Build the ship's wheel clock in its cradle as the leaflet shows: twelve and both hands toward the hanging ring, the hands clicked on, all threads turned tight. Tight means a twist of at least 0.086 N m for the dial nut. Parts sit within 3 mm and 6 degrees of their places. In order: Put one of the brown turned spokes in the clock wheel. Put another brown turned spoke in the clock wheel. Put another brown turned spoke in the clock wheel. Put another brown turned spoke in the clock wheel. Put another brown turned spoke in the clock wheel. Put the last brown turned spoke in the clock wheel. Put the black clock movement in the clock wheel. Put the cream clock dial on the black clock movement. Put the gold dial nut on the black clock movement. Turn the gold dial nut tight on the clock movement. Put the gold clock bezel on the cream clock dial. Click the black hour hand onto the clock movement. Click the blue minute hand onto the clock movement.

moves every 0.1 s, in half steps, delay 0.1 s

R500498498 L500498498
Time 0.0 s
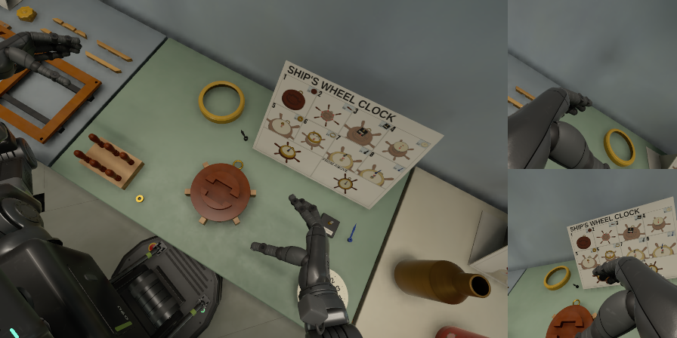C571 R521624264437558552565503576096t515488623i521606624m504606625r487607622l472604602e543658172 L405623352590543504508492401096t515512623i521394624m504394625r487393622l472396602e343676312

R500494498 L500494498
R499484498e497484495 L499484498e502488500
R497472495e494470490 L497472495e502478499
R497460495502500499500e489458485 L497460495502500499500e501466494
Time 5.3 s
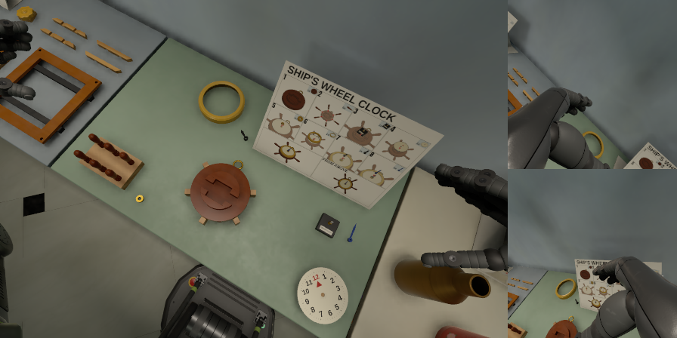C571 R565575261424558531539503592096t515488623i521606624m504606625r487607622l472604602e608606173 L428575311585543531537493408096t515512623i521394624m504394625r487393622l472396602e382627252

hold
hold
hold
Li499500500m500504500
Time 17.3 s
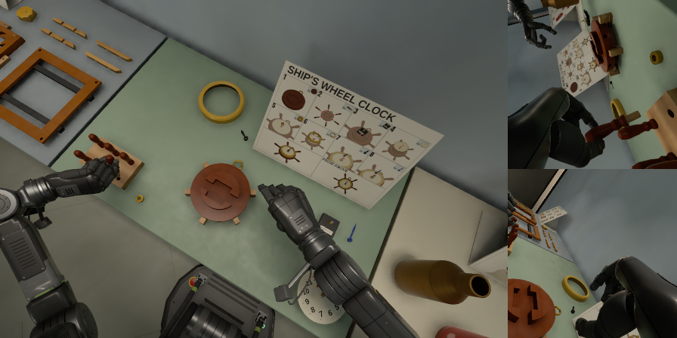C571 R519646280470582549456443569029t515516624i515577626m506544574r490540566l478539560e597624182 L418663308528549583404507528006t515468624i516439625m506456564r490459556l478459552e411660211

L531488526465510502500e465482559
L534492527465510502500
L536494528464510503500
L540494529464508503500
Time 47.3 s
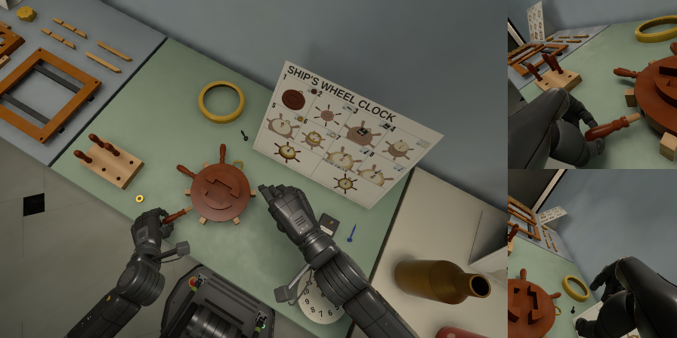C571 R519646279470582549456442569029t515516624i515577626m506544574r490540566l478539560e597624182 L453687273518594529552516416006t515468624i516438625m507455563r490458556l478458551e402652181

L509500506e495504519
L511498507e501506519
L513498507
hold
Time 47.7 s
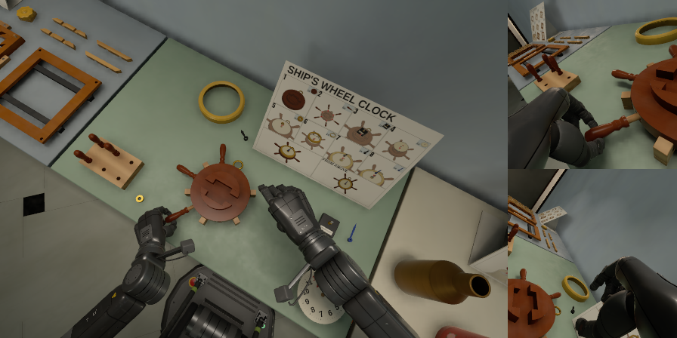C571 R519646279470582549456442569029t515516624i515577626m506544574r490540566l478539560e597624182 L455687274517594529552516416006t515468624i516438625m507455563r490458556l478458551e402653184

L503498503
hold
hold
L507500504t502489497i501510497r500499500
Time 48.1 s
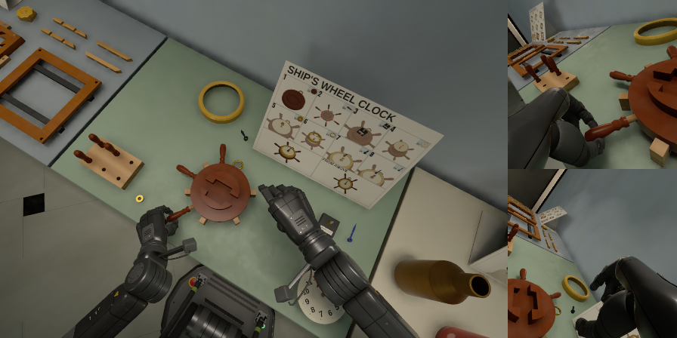C571 R519646279470582549456442569029t515516624i515577626m506544574r490540566l478539560e597624182 L455687274517594529552516416006t515468624i516438625m507455563r490458556l478458551e403654184

L515500508
L518500511e510510519
L516498510t502492498i501507498e504508526
L509498506t500497499i500503499e500504516
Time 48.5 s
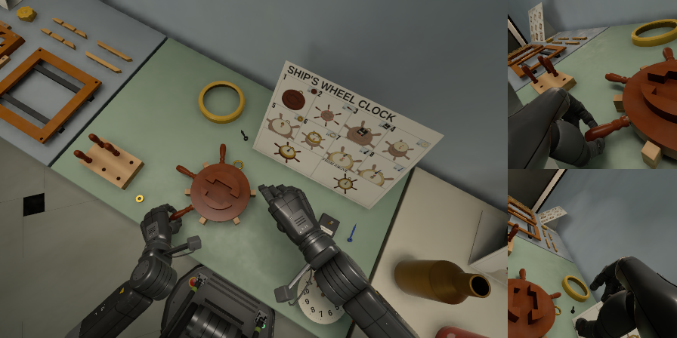C571 R519646279470582549456442569029t515516624i515577626m506544574r490540566l478539560e597624182 L458687276517594529552516416006t516468624i515438625m507455563r490457556l478458551e405655188

L503498503t500501500i500499500e500502506
Lt500501500i500499500
Lt500502500i500498500
Lt500502500i500498500
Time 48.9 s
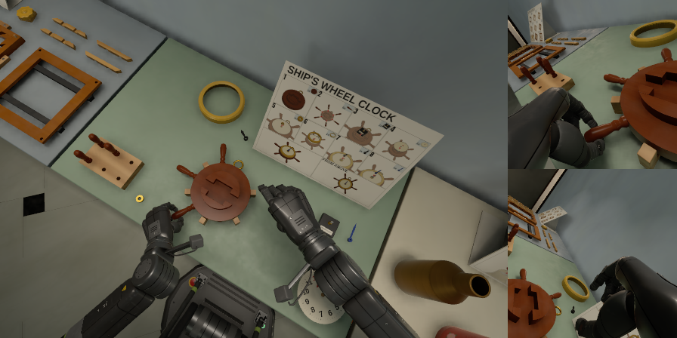C571 R519646279470582549456442569029t515516624i515577626m506544574r490540566l478539560e597624182 L459687276517594529552516416010t515470624i515436625m507455563r490457556l478458551e405656188

Lt501504500i500497500
Lt500503500i500497500m500500502r500501502l500501501
Lm500501506r500502506l500500503
Lt500501500r500501504l500501503
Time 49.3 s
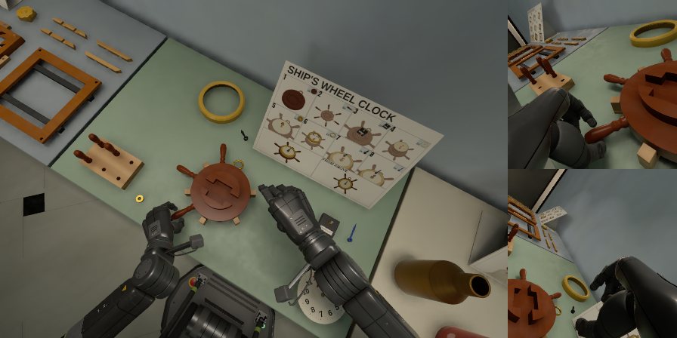C571 R519646279470582549456442569029t515516624i515577626m506544574r490540566l478539560e597624182 L459687276517594529552516416014t515473624i515433625m507456565r490458559l478459552e405656188

Lt500501500m500499505r500503504l501503504
Lm499499504r500502503l501502505
Lr500501503
Lr500500502
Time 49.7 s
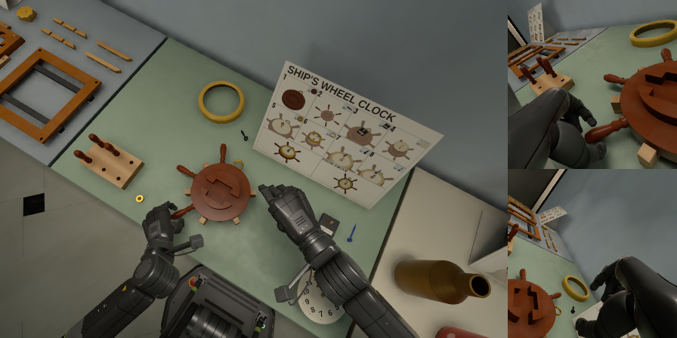C571 R519646279470582549456442569029t515516624i515577626m506544574r490540566l478539560e597624182 L459687276517594529552516416015t515474624i515432625m506455571r490461564l479461558e405656188

Lm500500502r500500502l500500502
R505500495500500502500 L498494500500498498500t500504500i500497500r500499502
R528502470504504509500 L484462498502496499500t500505500i500495500
R554504441510508519500 L465430500507492498500m500501501
R568504424511508523500 L445436523516484494500m500501501e474488496
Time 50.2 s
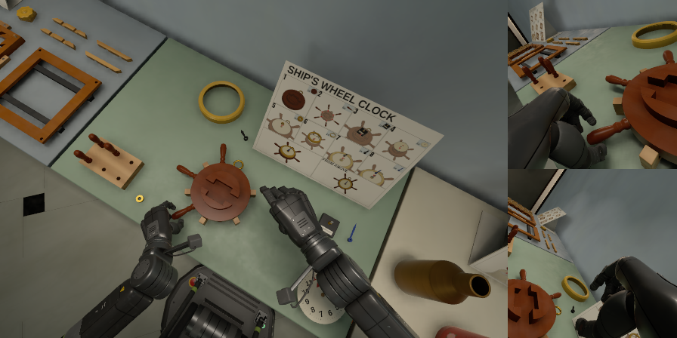C571 R524646273466578552462438568029t515516624i515577626m506544574r490540566l478539560e599626171 L455680276518593532555517418021t515478624i516428625m506456573r490460566l478461560e403655187

R568504424507506520500 L428464548523478491500e471486499
R565504428503506519500 L417482562525476490500m500500501e469484499
R564506432501504519500 L408486562524476485500e470482495
R564506432500502516500 L403486558523478483500e469480492
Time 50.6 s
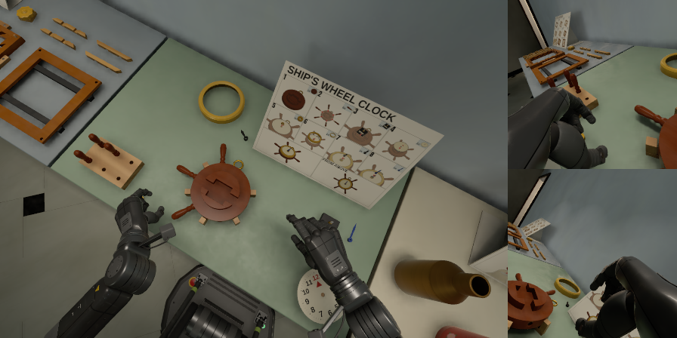C571 R537647259458571557474431567029t515516624i515577626m506544574r490540566l478539560e604621148 L440674286518586548568524430022t515479624i516427625m506456574r490460566l478461560e397651186

R565502430499500514500 L403486552519480482500e467478492
R567502428495500513500 L398488547517482480500e465472491
R562502435493500513500 L395490540516484477500e464470489
R538502462 L392492535512488476500e462466486
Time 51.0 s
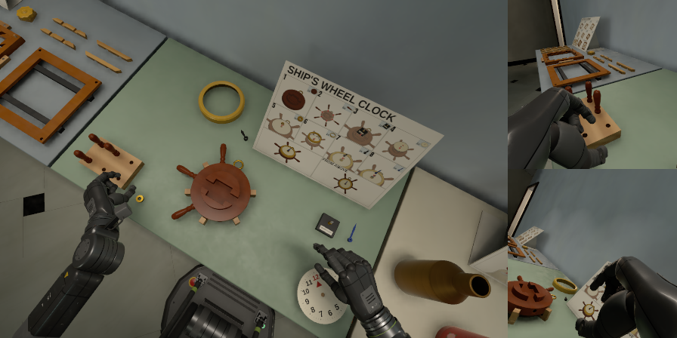C571 R551647244451567556481430569029t515516624i515577626m506544574r490540566l478539560e608605133 L419671297523575562580522444022t515479624i516427625m506456574r490460566l478461560e389646185

R513502489 L389492532511490474500e459464490
L389494530511492472500e457458491
R499500504 L390498526509494471500e456456495
L402502523506496475500e458458502
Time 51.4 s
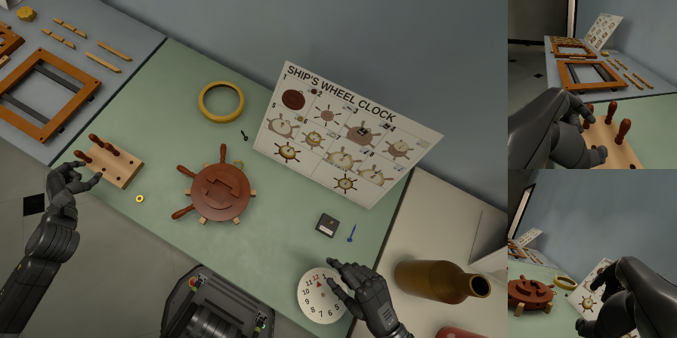C571 R554647240450567555483430570029t515516624i515577626m506544574r490540566l478539560e609603132 L396669304533564569586509450022t515479624i516427625m506456574r490460566l478461560e379637183

L422508524505498479500e467470510
L460518527503498486500e489496520
L498524526e509518523
L512518519
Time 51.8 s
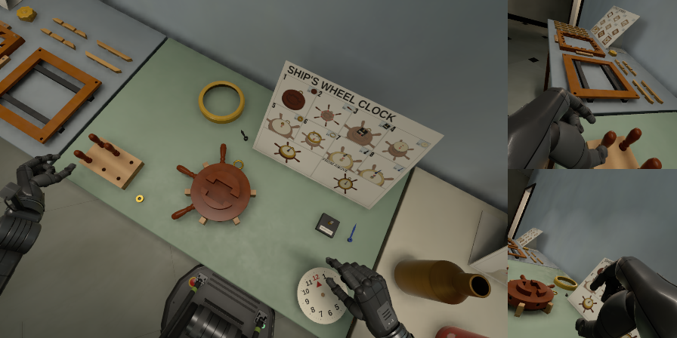C571 R553647240450567555483430570029t515516624i515577626m506544574r490540566l478539560e609603132 L383672309540557572588499452022t515479624i516427625m506456574r490460566l478461560e376634187

hold
hold
hold
L506506508
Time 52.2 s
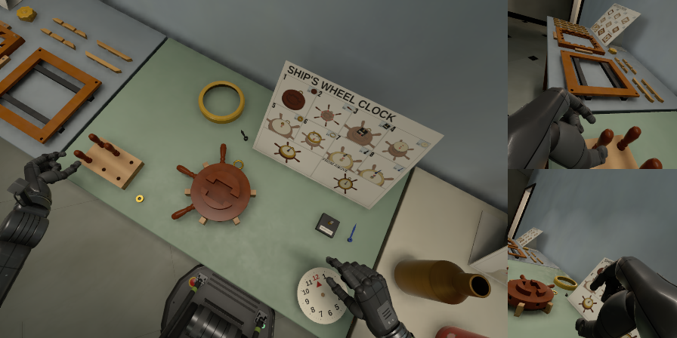C571 R553647240450567555483430570029t515516624i515577626m506544574r490540566l478539560e609603132 L384673311540557572588499452022t515479624i516427625m506456574r490460566l478461560e376636188

L512512519500500502500
L515514524
L513514522500502502500
L507508512
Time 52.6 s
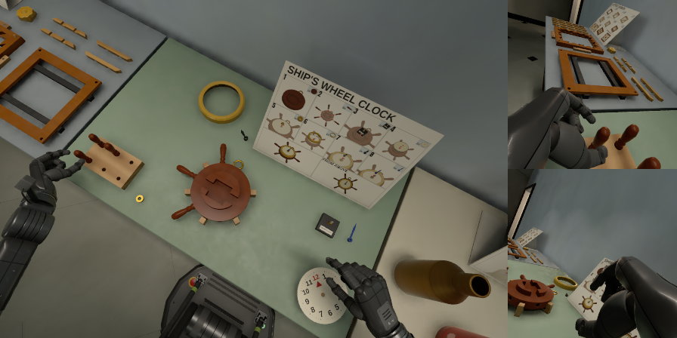C571 R554647240450567555483430570029t515516624i515577626m506544574r490540566l478539560e609603132 L386676314539557572588500452022t515479624i516427625m506456574r490460566l478461560e378639191

L503502505
hold
Lt500496500i500505500
hold
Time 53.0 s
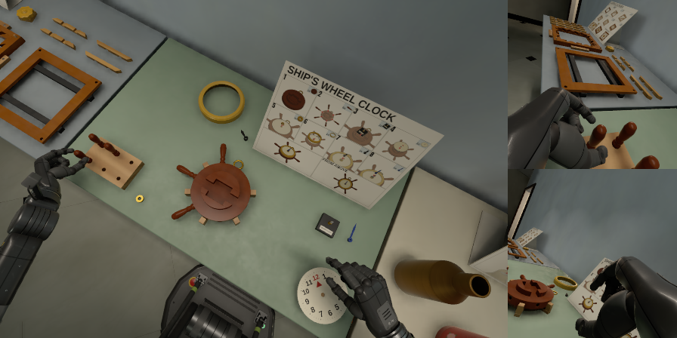C571 R553647240450567555483430570029t515516624i515577626m506544574r490540566l478539560e609603132 L387677315540558572587500451021t515478624i516428625m506456574r490460566l478461560e379639192

Lt500496500
Lt500496500i500505500
hold
Lt500497500i500505500
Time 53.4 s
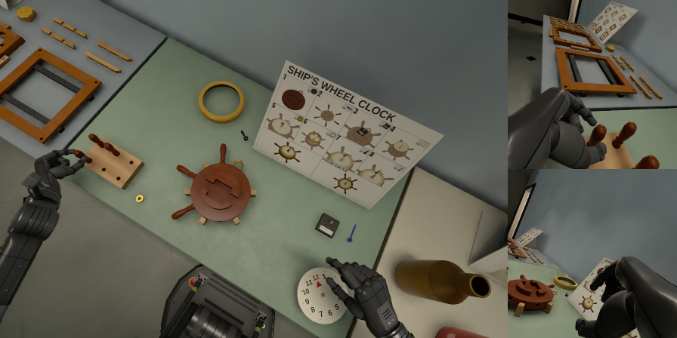C571 R554647240450567555483430570029t515516624i515577626m506544574r490540566l478539560e609603132 L387677315540558571587500451014t515473624i516433626m506456574r490460566l478461560e379639192

Lt500497500i500505500
Lt500497500i500505500
Lt500496500i500505500
Lt500501500i500502500
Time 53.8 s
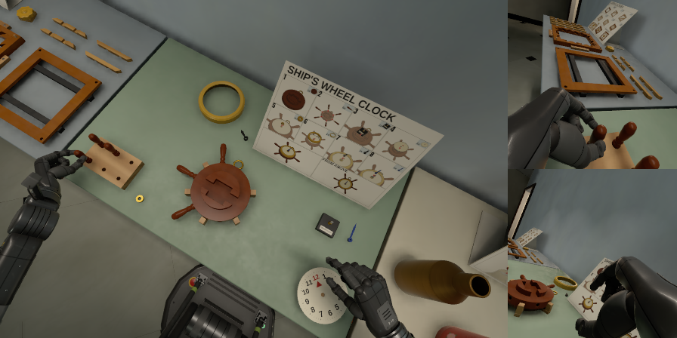C571 R553647240450567555483430570029t515516624i515577626m506544574r490540566l478539560e609603132 L387677315540558571587500451008t515471624i516439626m506456574r490460566l478461560e379639192

Lt500496499i501505498m500500499r500500499l501500499
Lt500492498i501509497m500500497r500500497l501500497
L501488502t500489497i501509497
L501468502t501489497i501509497m500500497r500500497l501500497
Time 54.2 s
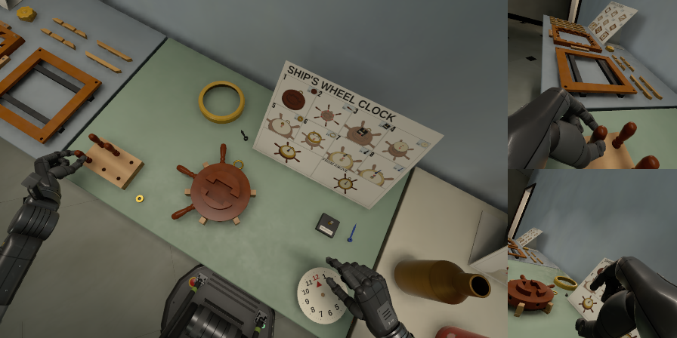C571 R553647240450567555483430570029t515516624i515577626m506544574r490540566l478539560e609603132 L387676315540558571587500451007t515470624i516441625m506456573r490460564l479461558e378639192

L502452500t501489497m500500497r500500497l501500497e475474500
L502448500i502510497m500500497e473470501
L511450497505504505500t501489497m500500497r500500497l500500498e483480494
L528458488511512515500m500500497l500500498
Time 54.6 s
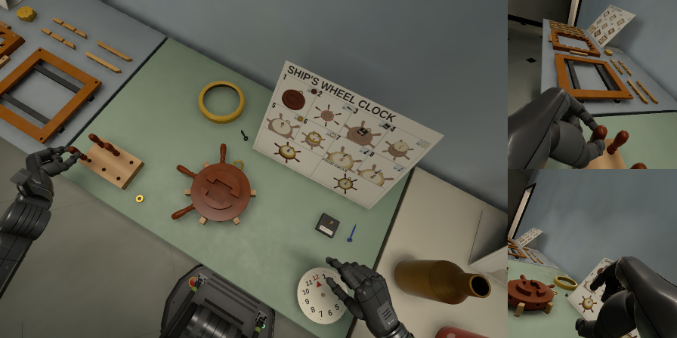C571 R553647240450567555483430570029t515516624i515577626m506544574r490540566l478539560e609603132 L387667315540558572587501451006t515470624i516441625m506456569r490460561l479461555e374634192

L540464481515520522500m500500497r500499497l500500498
L545466476518522525500i501511496m500500497l500499498
L547468477518522525500
L547470477518522525500m500500497r500499498l500499499
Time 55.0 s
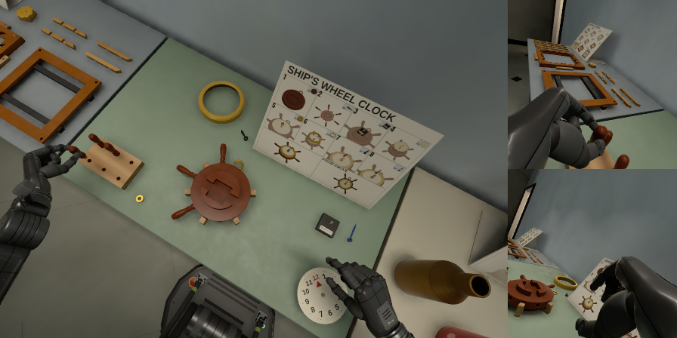C571 R553647240450567555483430570029t515516624i515577626m506544574r490540566l478539560e609603132 L395659310540556573578520441006t515469624i516441625m506456565r490459558l479460552e377635184

L547472477518522525500
L548476475518522525500
L548478475517522525500i502510497m500499499r499499499l500499499
L548480475517522525500
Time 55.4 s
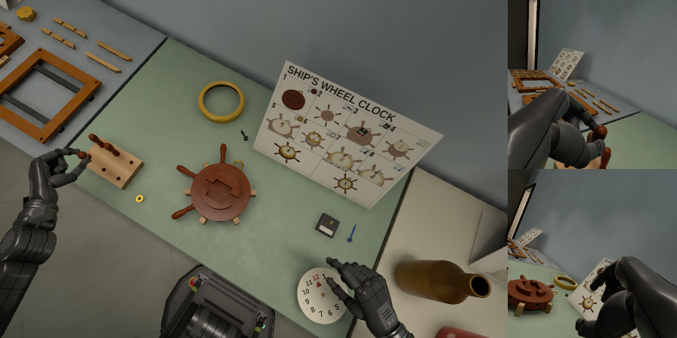C571 R554647240450567555483430570029t515516624i515577626m506544574r490540566l478539560e609603132 L405653305541554573562542434006t515470624i516441625m506456563r490459556l479460552e382637177

L549482475517522525500
L550486473517522525500
L550490471517524523500
L551492469517524523500
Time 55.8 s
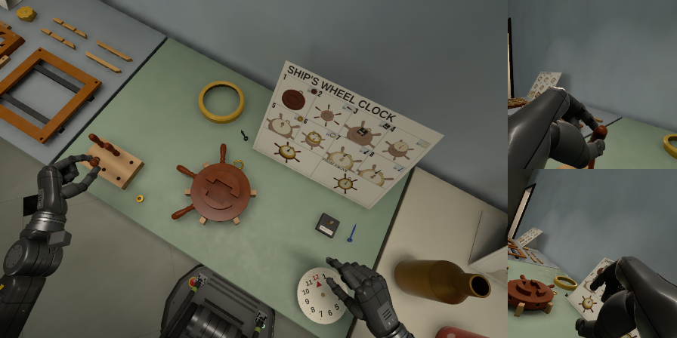C571 R554647240450567555483430570029t515516624i515577626m506544574r490540566l478539560e609603132 L416650299543553573541560432007t515469624i516441625m506455562r490458556l478459551e388638171

L551494469517524525500
L553496470517524525500
L553502468517524525500e543512476
L555504468517524523500e545512476
